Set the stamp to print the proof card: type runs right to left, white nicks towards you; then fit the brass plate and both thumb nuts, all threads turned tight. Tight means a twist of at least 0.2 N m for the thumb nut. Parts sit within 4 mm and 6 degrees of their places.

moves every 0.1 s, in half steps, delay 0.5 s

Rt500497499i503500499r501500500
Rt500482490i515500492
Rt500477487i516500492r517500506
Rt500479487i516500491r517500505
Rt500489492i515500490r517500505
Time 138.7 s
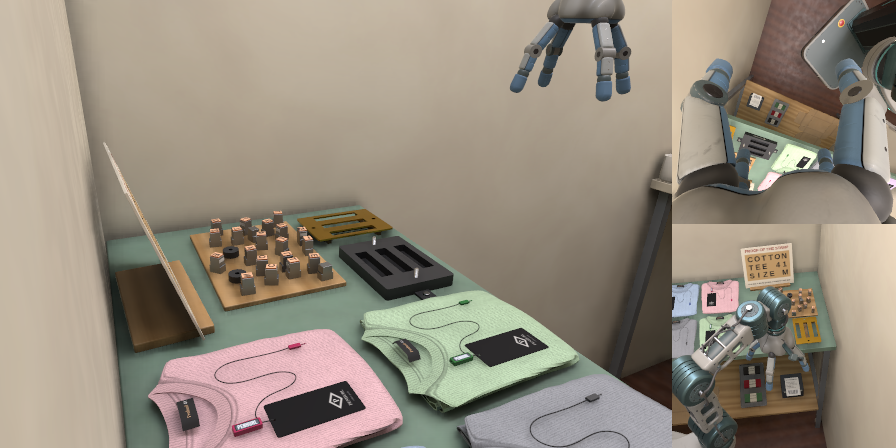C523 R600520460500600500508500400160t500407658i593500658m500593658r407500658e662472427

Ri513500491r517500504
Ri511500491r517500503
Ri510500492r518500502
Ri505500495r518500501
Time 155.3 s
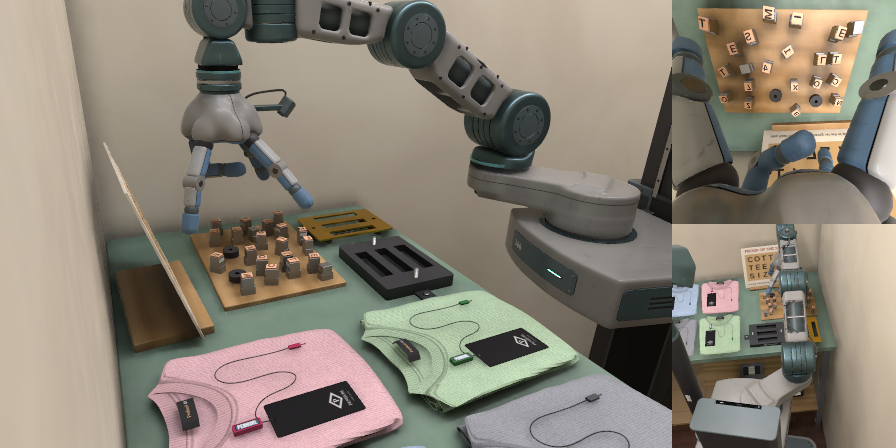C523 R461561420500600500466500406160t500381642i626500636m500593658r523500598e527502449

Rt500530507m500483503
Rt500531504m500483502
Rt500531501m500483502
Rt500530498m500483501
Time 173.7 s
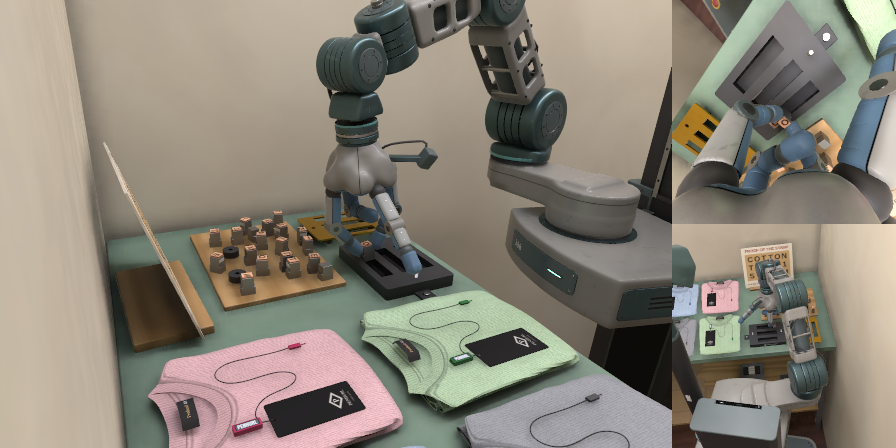C523 R513576419512599506411513456012t500485658i626500636m500516658r523500598e558486458

R501508504503500505500
hold
hold
hold
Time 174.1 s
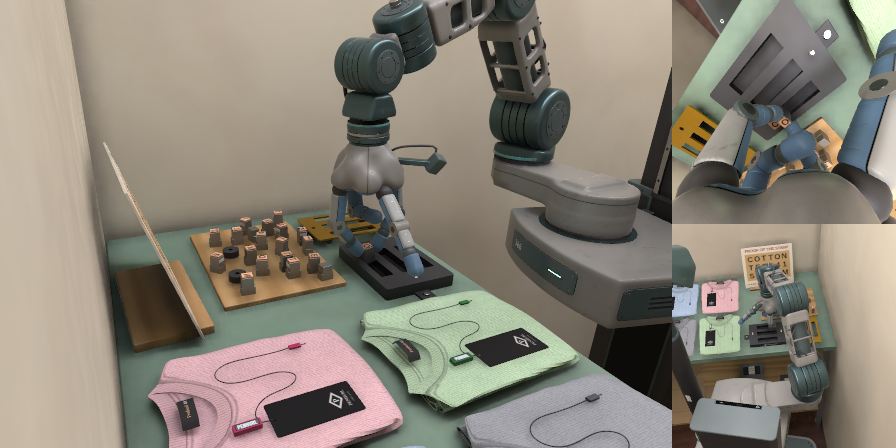C523 R514577420502600502410503456012t500485658i626500636m500516657r523500598e564484460

Rt500492500m500503500
Rt500490498m500505500
Rm500506500
Rt500496499m500503500
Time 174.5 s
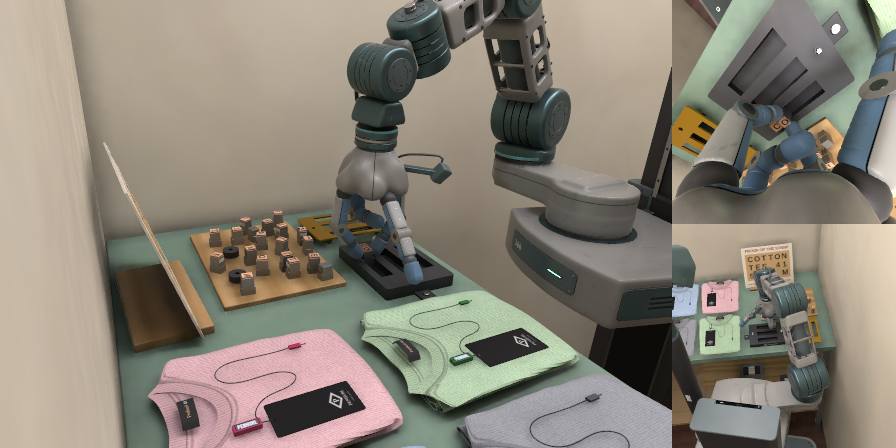C523 R514578420497600505410500456012t500485658i626500636m500516657r523500598e566484459

Rt500502501
Rt500504501m500499500
Rt500504501
hold
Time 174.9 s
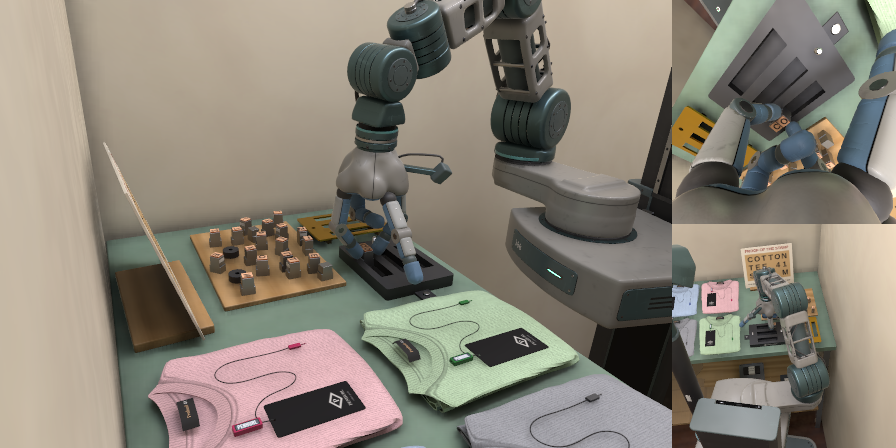C523 R514578420497600505410500456019t500479657i626500636m500518657r523500598e566484459

hold
hold
R500482500
R500466500500502500500
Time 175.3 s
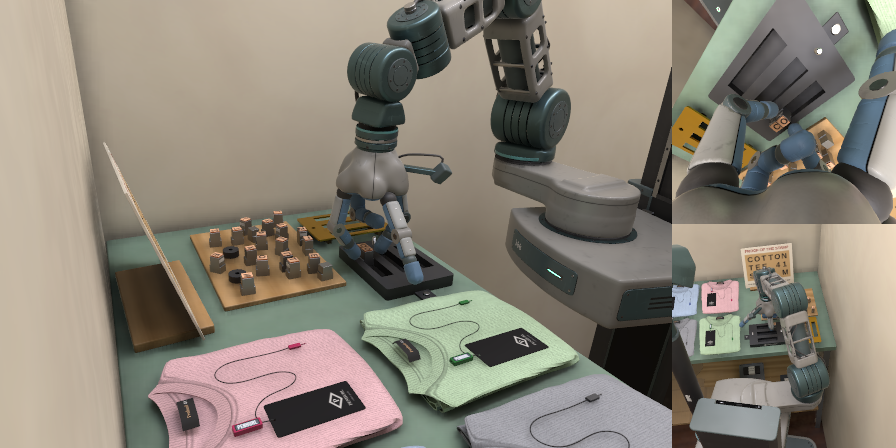C523 R514578420497600505410500456024t500477657i626500636m500521657r523500598e566484459

R493466506500516500500e506500507
R480476513498534500500
R461484525496560501500
R443488537497584503500
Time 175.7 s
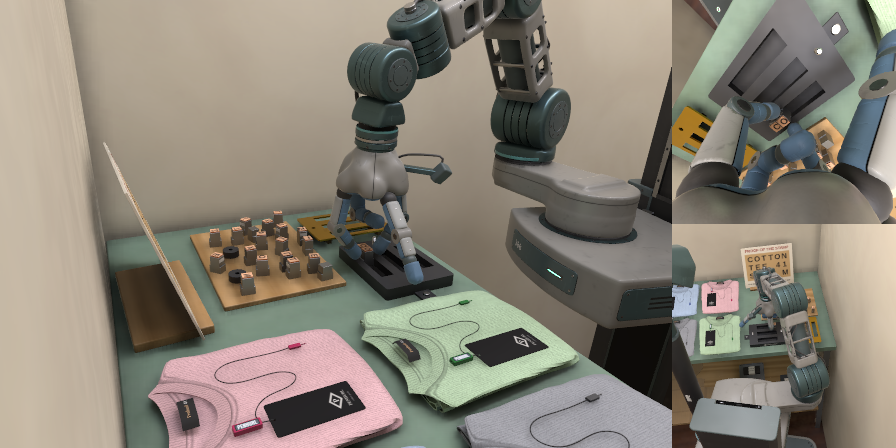C523 R514578420498600505410500456021t500480657i626500636m500520657r523500598e566484459

R429494549496596501500
R422498554494598501500
R426502553496598501500e456526516
R437504547496594501500e458526515
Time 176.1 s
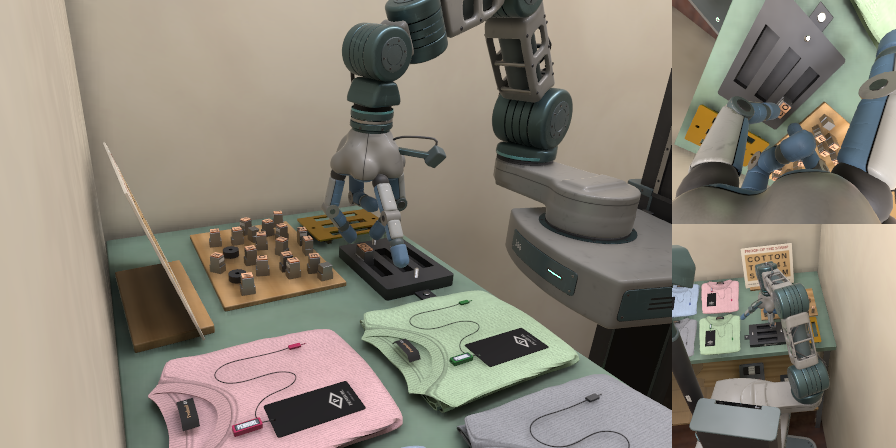C523 R511572422498600504404499472021t500480657i626500636m500520657r523500598e567483461

R454510533498574500500e470520511
R472514521498548500500e481512508
R487512507498524502500e493508504
hold
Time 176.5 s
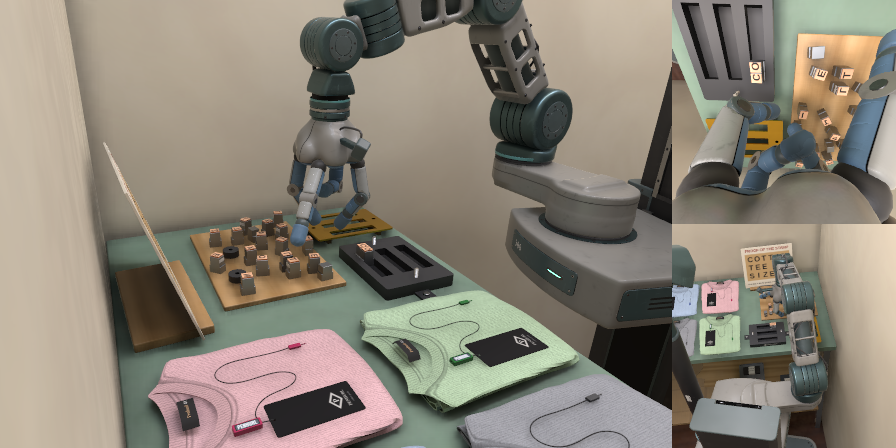C523 R496571433500600502408499540021t500480657i626500636m500520657r523500598e559486464

R500500500
hold
hold
hold
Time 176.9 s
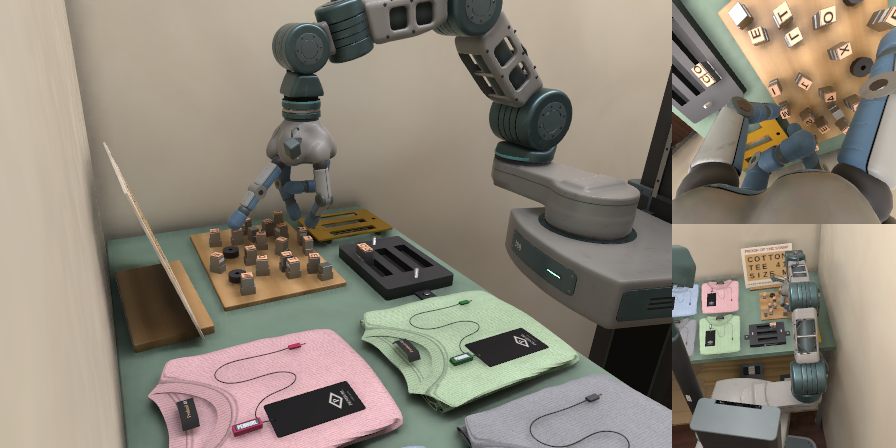C523 R488573439501600500437500577021t500480657i626500636m500520657r523500598e552491466

hold
R500512500
R502524500
R502528502
R500520502
R500510500
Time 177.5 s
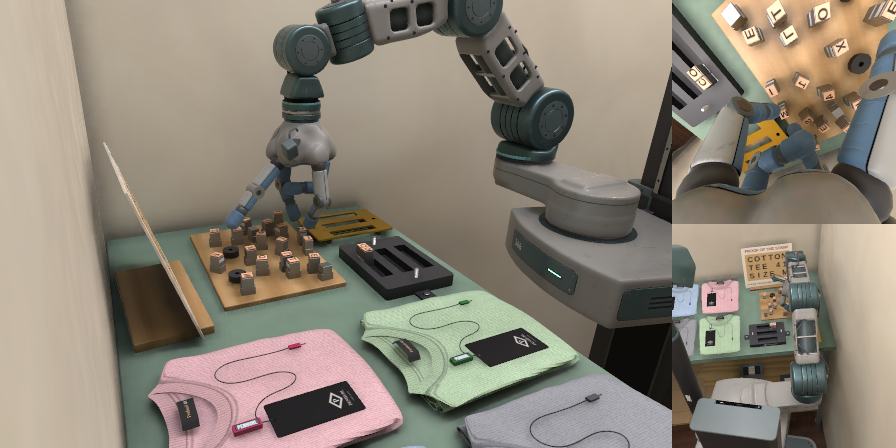C523 R488573439500600500438500578021t500480657i626500636m500520657r523500598e552491466

hold
hold
hold
Rt500505500m500496500
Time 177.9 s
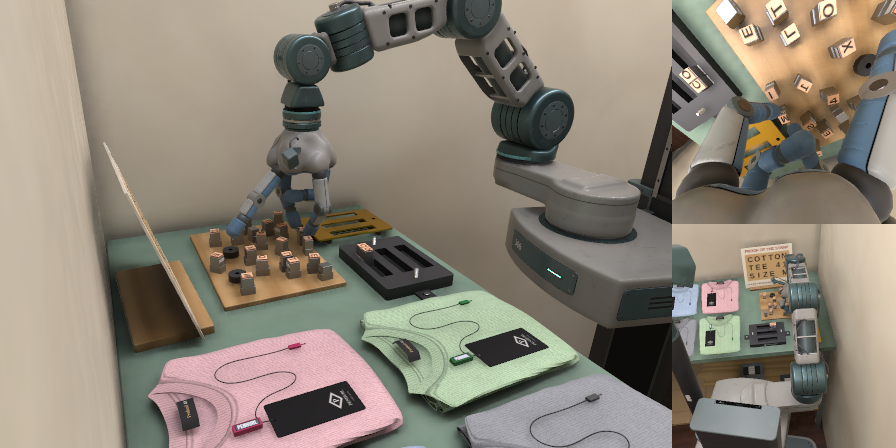C523 R488577439500600500438500578021t500480657i626500636m500520657r523500598e552492466

hold
Rt500504500
hold
Rt500502500m500496500
Rt500502499m500495500
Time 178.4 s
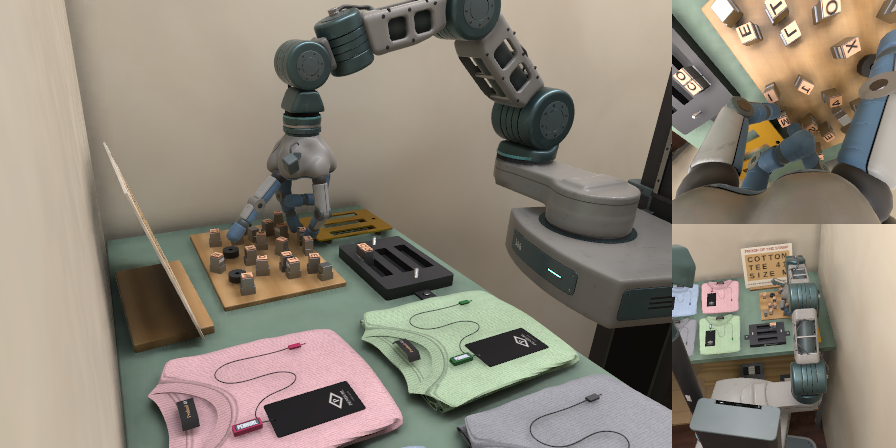C523 R488578439500600500438500578021t500480657i626500636m500520657r523500598e551492466

Rt500503499m500493499
Rt500503498m500493498
Rm500493497
Rt500504497m500495496
hold
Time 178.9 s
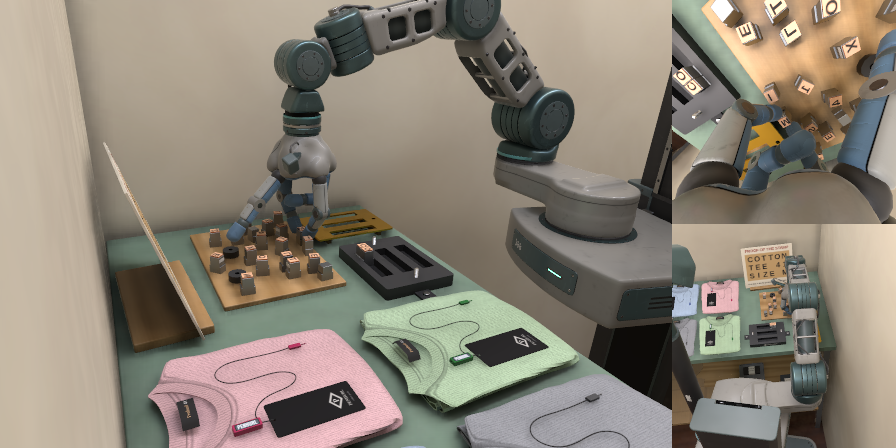C523 R488578439500600500438500578015t500484658i626500636m500517658r523500598e551492466

hold
R500488500
R500474500
R500462500
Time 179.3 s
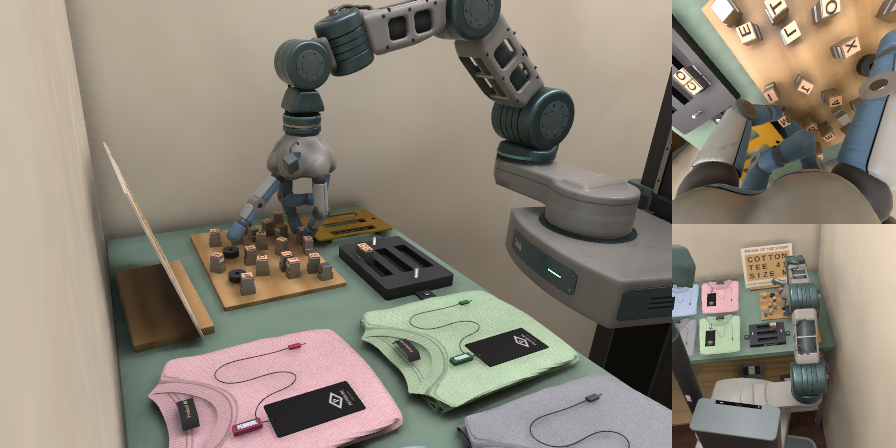C523 R488578439500600500438500578013t500484658i626500636m500515659r523500598e551492466

R502460500500498500500
R511466495500486500500
R526476488500470502500
R552484476499446504500
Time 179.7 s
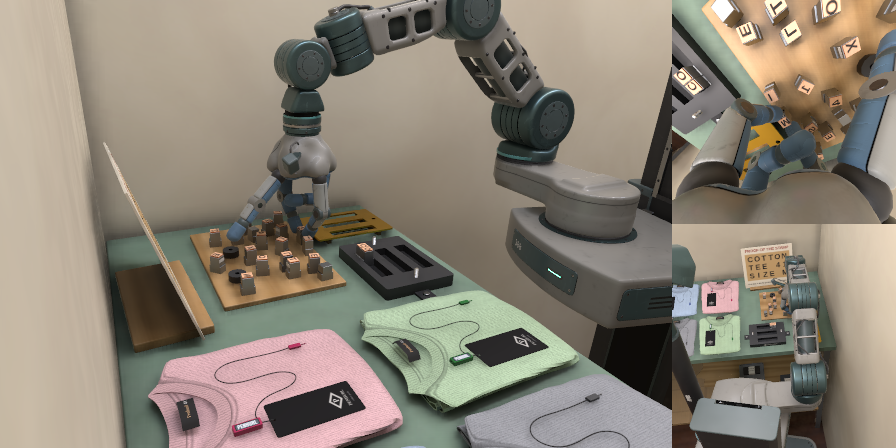C523 R488578439500600500438500578013t500484657i626500636m500516657r523500598e552492466

R578490464499424504500
R598494454499414506500
R610496449502412508500e587472503
R615498448502412508500
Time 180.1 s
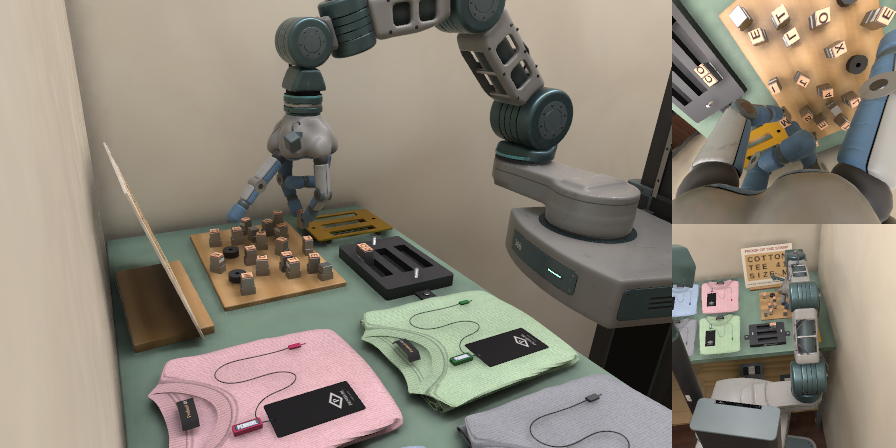C523 R489570438499600500435500576013t500484657i626500636m500516657r523500598e554489467

R615500448502414508500
R602504451504414507500
R587508458506416507500e537474510
R563512472504434507500e515480511
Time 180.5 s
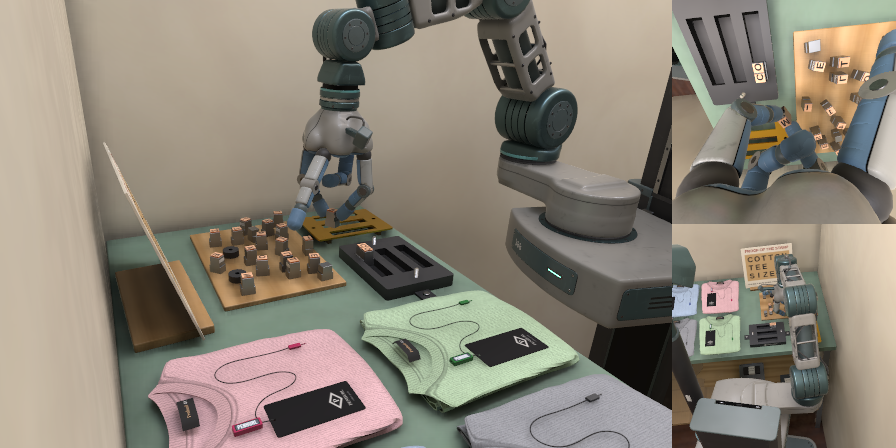C523 R503568431496600498407497536013t500484657i626500636m500516657r523500598e566483467

R539516483503458503500e502488508
R517518492502480502500e494496499
R505520497e490498494
R500522500500500498500
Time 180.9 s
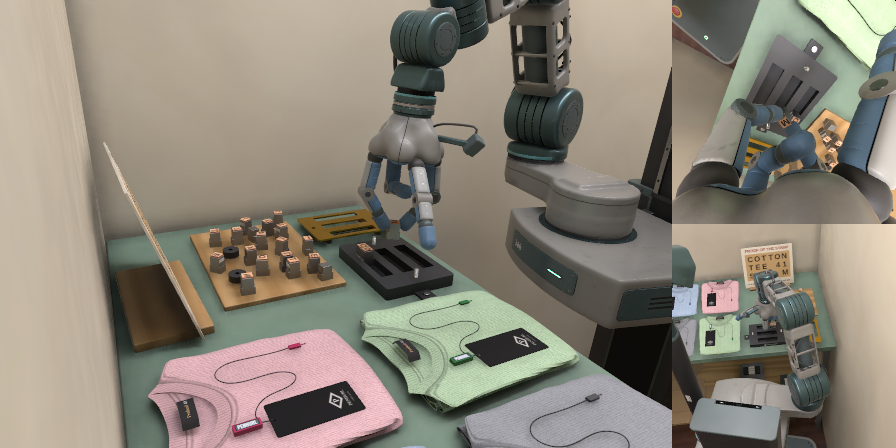C523 R527568420490599496404490473013t500484657i626500636m500516657r523500598e582477469

R500520500
R500516500
R500510500
R500506502
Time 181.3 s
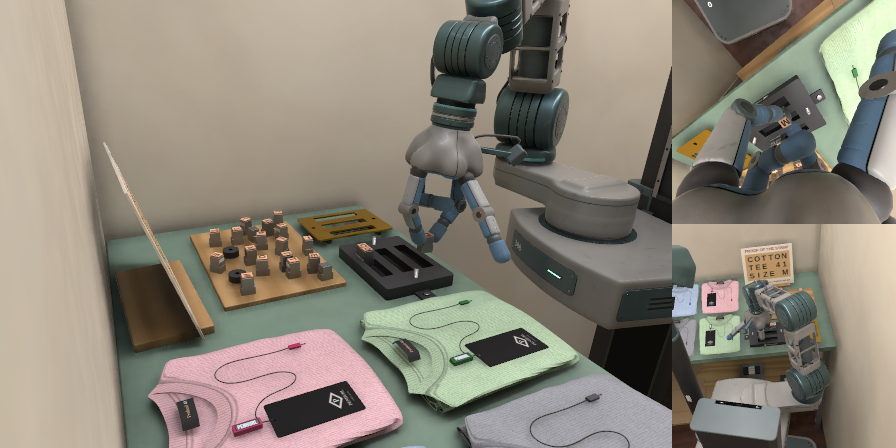C523 R536571416488599495420487441013t500484657i626500636m500516657r523500598e584474470

hold
R504500501
R506500501
R505500503
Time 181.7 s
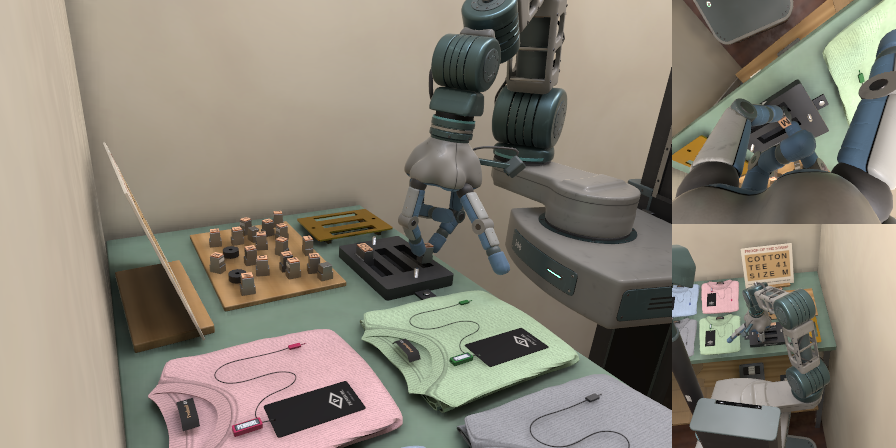C523 R536575416489599495420488441013t500484657i626500636m500516657r523500598e582475468

R502500502
R498502498504500491500
R493504495508500482500
R490508494504500483500
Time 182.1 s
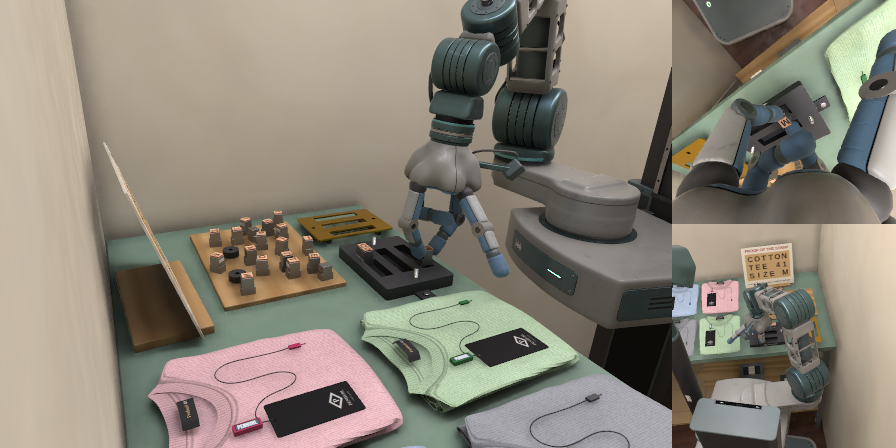C523 R537576416489599495420488441013t500484657i626500636m500516657r523500598e582475468

R495512497497500486500
R500510498494500491500
R498510498497500495500
hold
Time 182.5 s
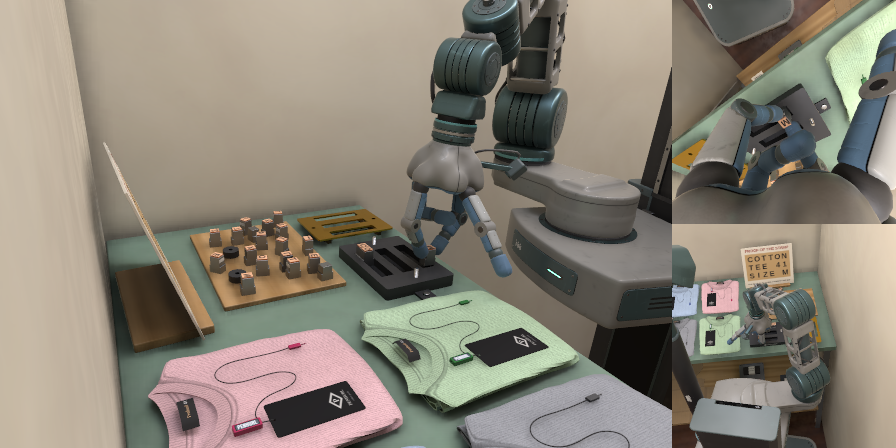C523 R537576416491599496420490441013t500484657i626500636m500516657r523500598e582475468

R500506500t500498503m500499500
Rt500496505m500498500
Rm500496500
R500504500t500495504m500494498
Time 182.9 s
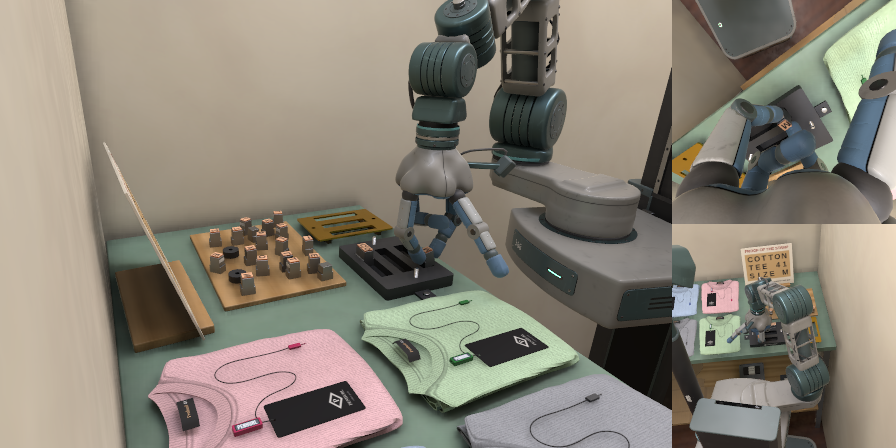C523 R536578416501600496419499441012t500485656i626500636m500516657r523500598e577476465

R500492500t500500501m500492497
R502482500t500504497m500493496
R500470498t500507494
R498466500500502498500t500505495m500497497
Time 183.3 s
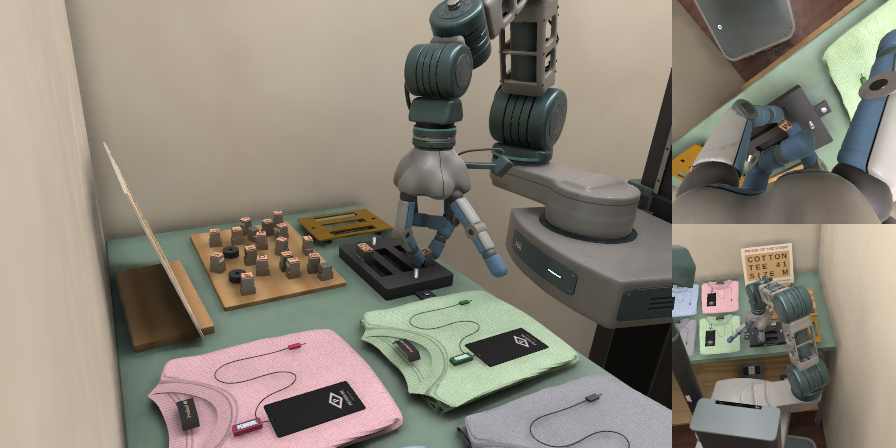C523 R536578416502600495419499441015t500484658i626500636m500518658r523500598e576477465

R489472507500514498500t500507494m500499498
R472480512502532500500t500510492m500499498
R448484524504560499500t500512492
R424490535503584497500
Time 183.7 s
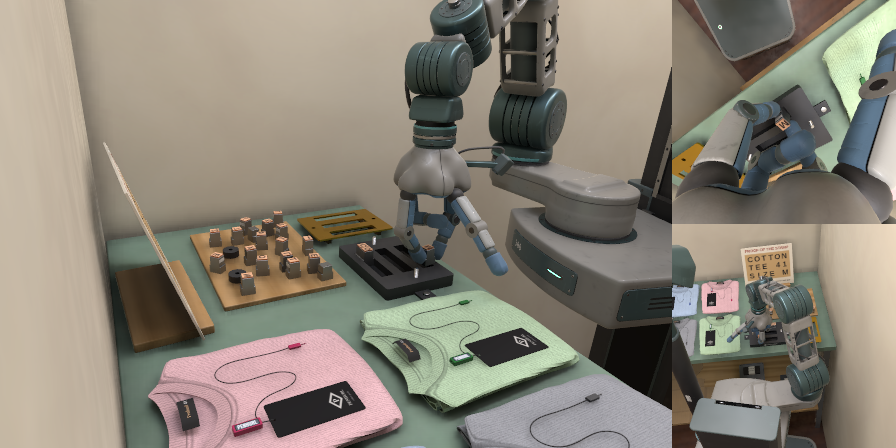C523 R536577416502600495419499441015t500480661i626500636m500514657r523500598e576476466

R402494548503594497500t500498505m500496500
R389498555506596499500t500500504m500493500
R385500556506596501500t500501504m500493500e439526495
R387504554504596501500t500498504m500492499e436532496
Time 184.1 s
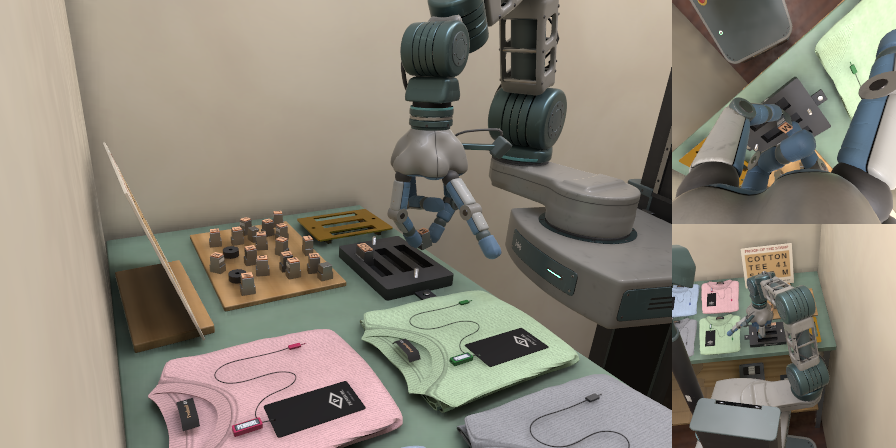C523 R534571417502600495413500450015t500484656i626500636m500517657r523500598e577475467

R397506552504596501500t500496504m500491497
R411508544504592501500t500495502m500489494
R437512528503572503500
R461516517503548503500
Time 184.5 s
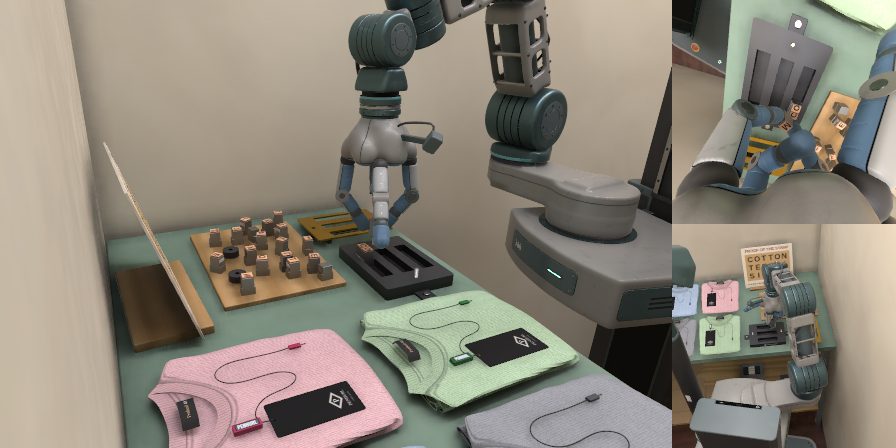C523 R514569426502600497401502513013t500486657i626500636m500518658r523500598e568478467

R483524508500524502500
R494532501
R500532500500500502500
R502528500
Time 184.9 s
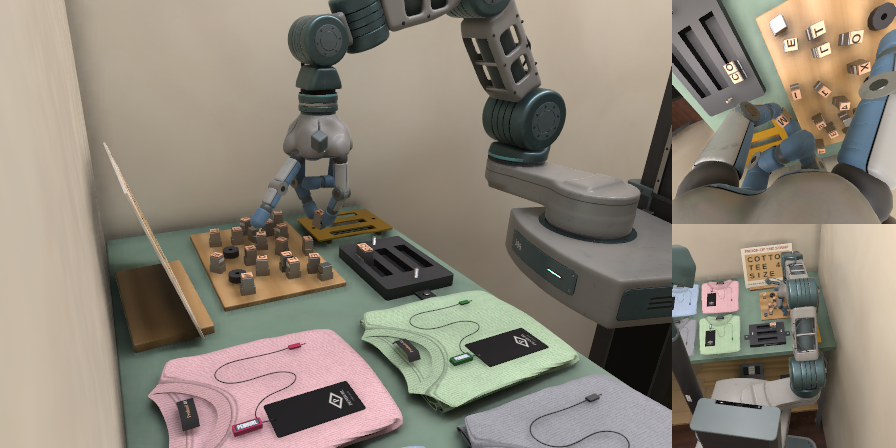C523 R493570437502600499432502574013t500481662i626500636m500513658r523500598e555484466

R502520500
R500514500
hold
R500504500
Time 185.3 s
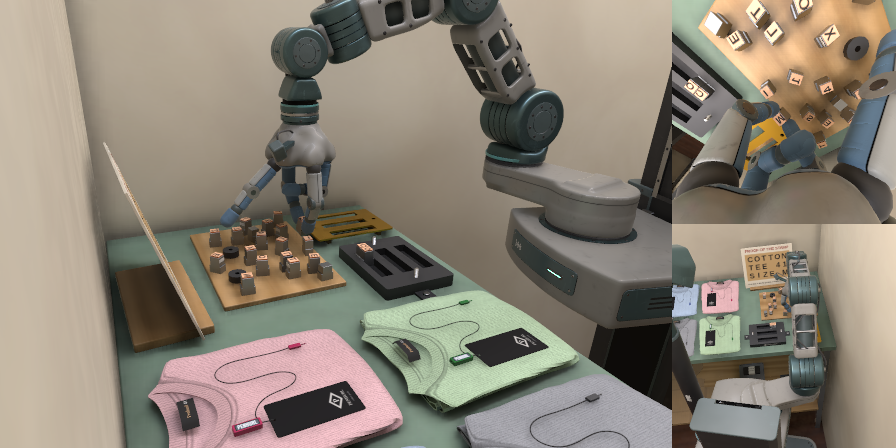C523 R487575439501600500451501587013t500478662i626500636m500510656r523500598e550486465

Rt500508494m500512504
Rm500513505
Rt500496497m500507500
Rt500487500m500507499
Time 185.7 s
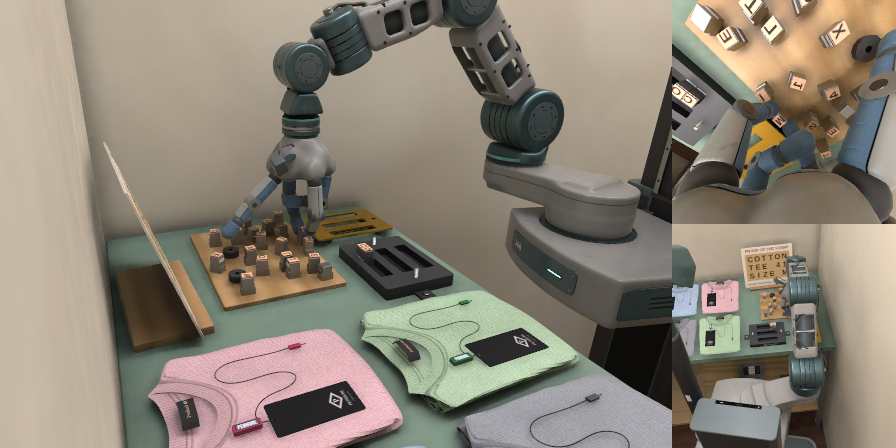C523 R488579439500600500451500587012t500478662i626500636m500509655r523500598e549487465

Rt500484503m500507499
Rt500495502m500502498
Rt500502502m500498499
Rt500507501
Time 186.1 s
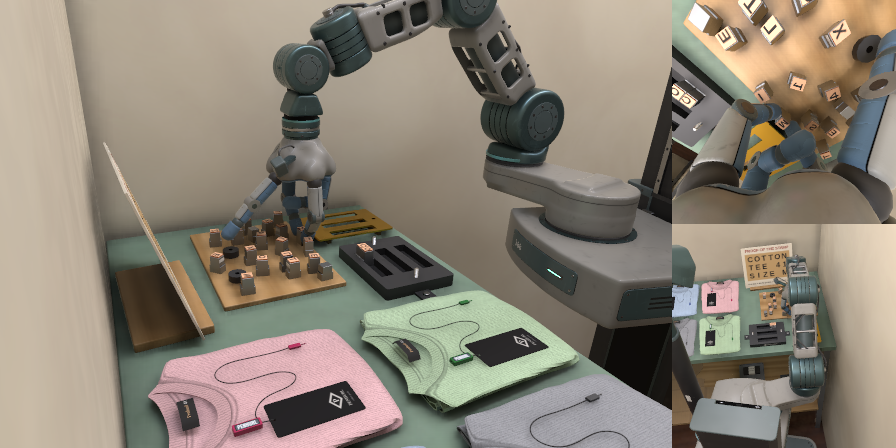C523 R487580439500600500451500587014t500484658i626500636m500517658r523500598e549488465

Rt500506499m500497500
Rt500505498m500499501
hold
Rt500502499
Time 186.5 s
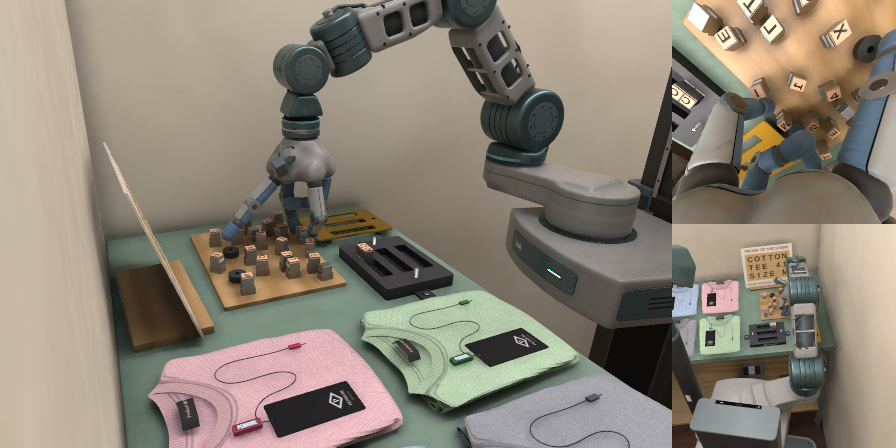C523 R487580439500600500451500587035t500470659i626500636m500524657r523500598e549488465

hold
hold
R500490500
R500480500
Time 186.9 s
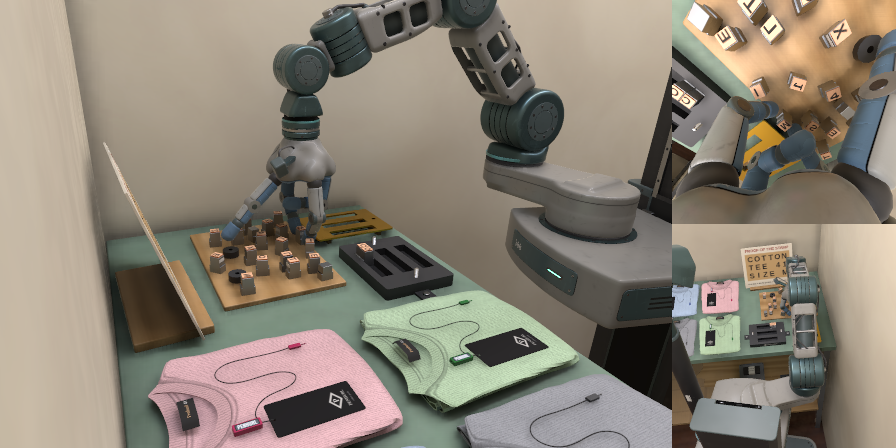C523 R488580439500600500451500587023t500478658i626500636m500520657r523500598e549488465

R500472500
R500470500500498500500
R500478498500490500500
R501488496500484500500
R501496496500480500500
R502498498500480500500
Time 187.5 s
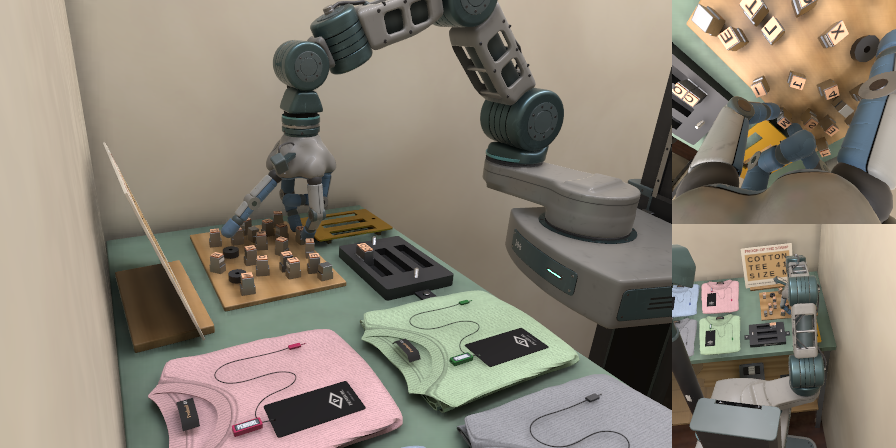C523 R488578439500600500451500587022t500480658i626500636m500521657r523500598e550487465

R502500500500486500500
R500500500
hold
hold
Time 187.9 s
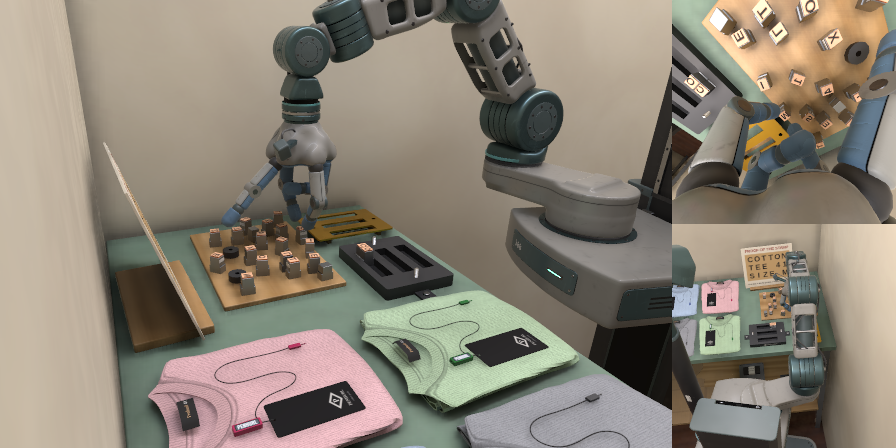C523 R488573439500600500445500584022t500480658i626500636m500521657r523500598e551486465

hold
hold
hold
R500498502500510500500e500506502
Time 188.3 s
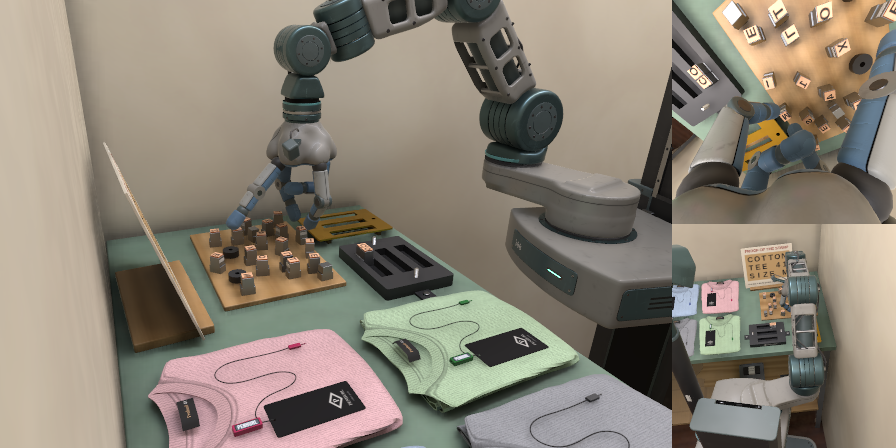C523 R488573439500600500437500578022t500480658i626500636m500521657r523500598e551485465

R499498504500518500500e501506504
R499500506500520500500
R499502504500520500500
hold
R500500500500504500500
hold
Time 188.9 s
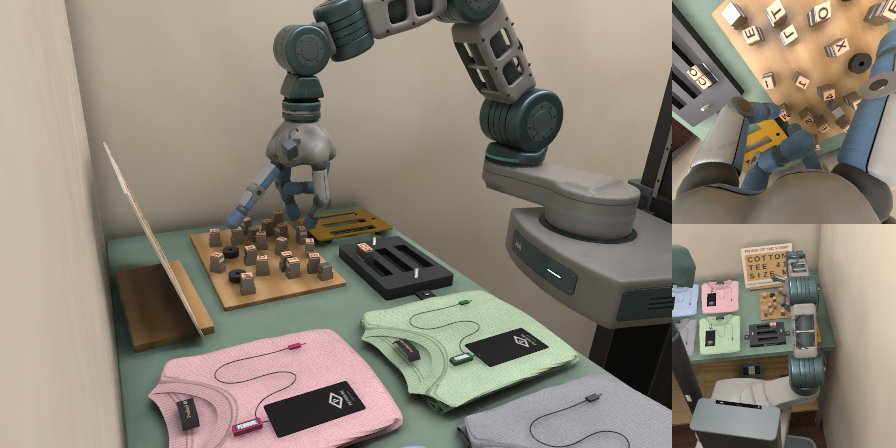C523 R488573439500600500439500579022t500480658i626500636m500521657r523500598e551486465

hold
hold
hold
hold
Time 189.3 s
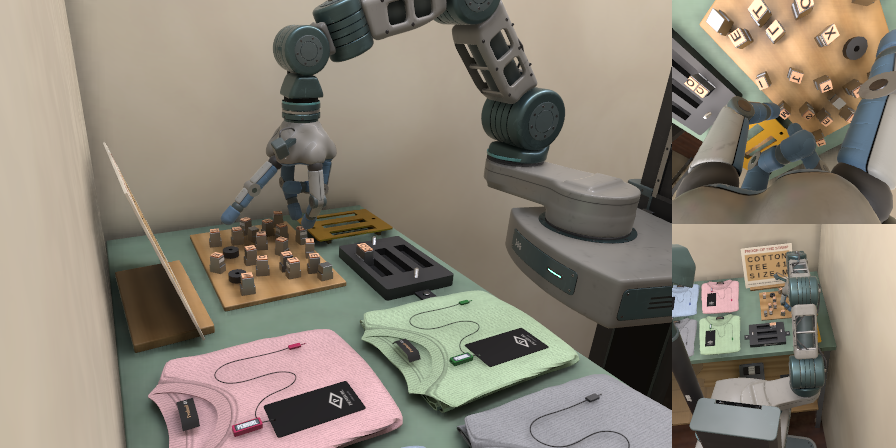C523 R488573440500600500450500587022t500480658i626500636m500521657r523500598e551486466

R500512500500502500500
R500524500
R500526500
R500518500
R500510500
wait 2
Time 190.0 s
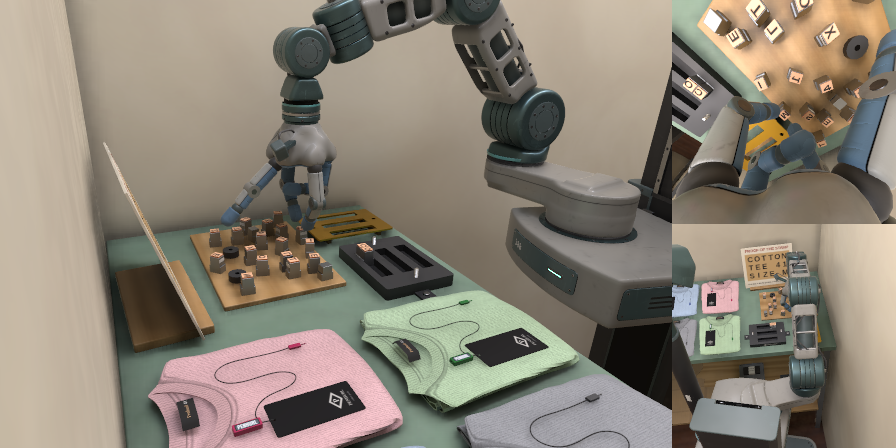C523 R488575440500600500451500587022t500480658i626500636m500521657r523500598e551486466

hold
Rt500505500m500495501
hold
Rm500496500
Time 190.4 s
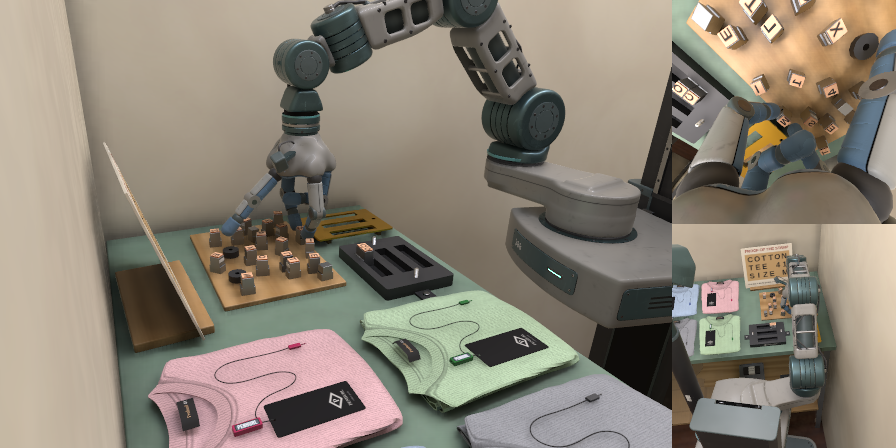C523 R487578440500600500451500587022t500480658i626500636m500521657r523500598e550487465

hold
Rt500501499m500498499
Rm500497499
Rt500502499m500496499
Rt500502499m500495498
Rm500495498
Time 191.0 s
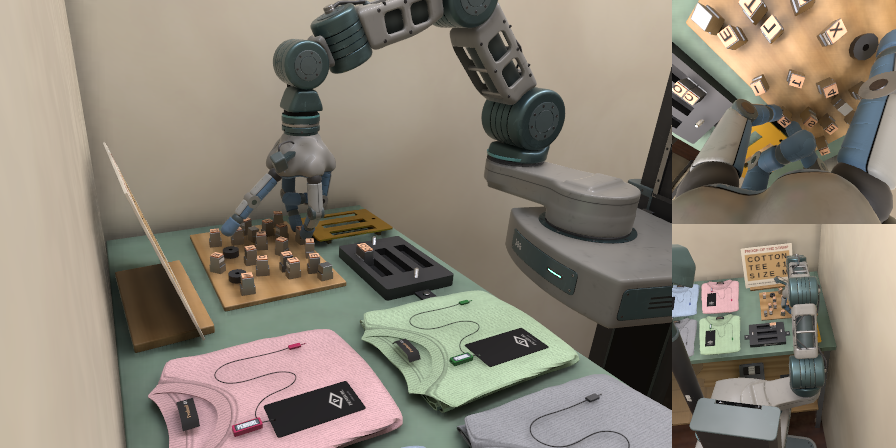C523 R487578440500600500451500587014t500484658i626500636m500517658r523500598e550487465

Rt500503499
hold
hold
R500488500
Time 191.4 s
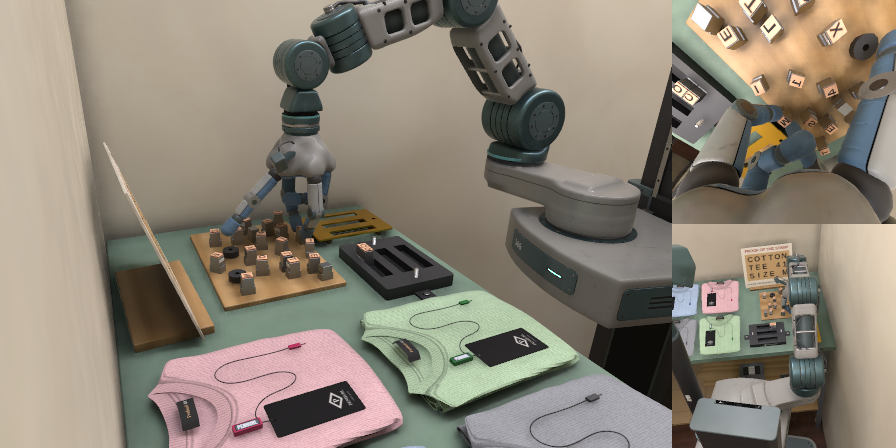C523 R487578440500600500451500587013t500484658i626500636m500516658r523500598e550487465

R500474500
R500462500
R502460500500498500500
R511466495500488500500
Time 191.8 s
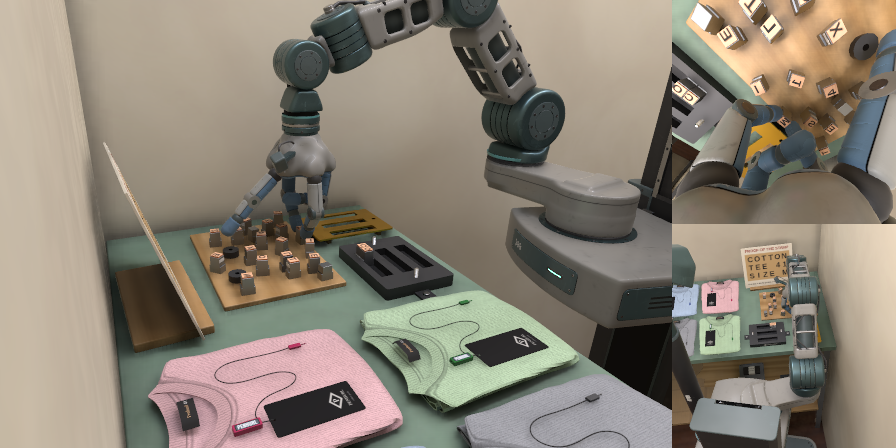C523 R487578440500600500451500587012t500484658i626500636m500516658r523500598e550487465

R526476488500472502500
R554486474499446504500
R578490462499426506500
R598492454499416506500
